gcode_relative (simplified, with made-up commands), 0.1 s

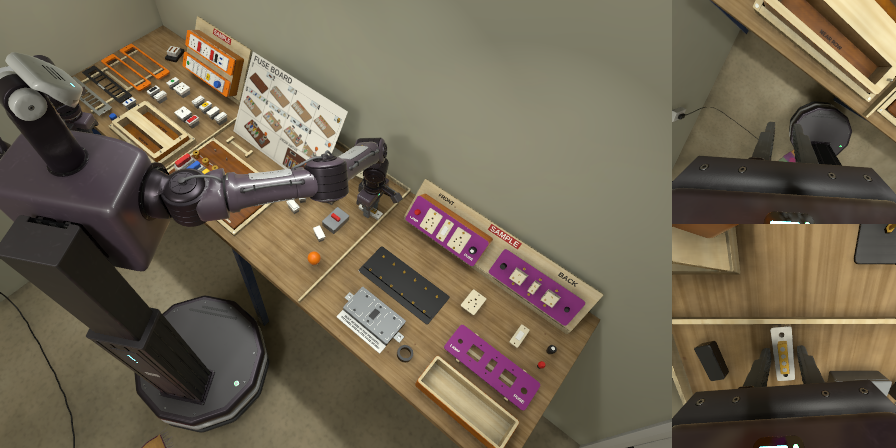R 425 -593 16, 0 0 -100, -90 43 0, 36. L 420 343 131, 0 1 -100, 0 -100 -1, 24. Base. Camera -430 -647 1270, 52 10 -85, 20 -98 0

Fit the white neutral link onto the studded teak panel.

T1 G91 G1 X-0.2 Y0.0 Z0.4 A0.0 B0.0 C0.0 S0.0
